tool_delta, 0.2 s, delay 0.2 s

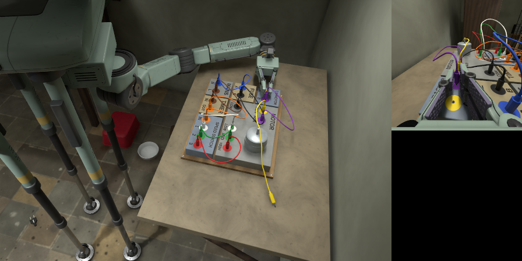R 263 763 860, -13 16 -98, -99 0 13, 11. Base. Camera 845, 0 76 65, 100 0 0

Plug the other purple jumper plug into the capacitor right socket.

R484500502500500500489 B500500500
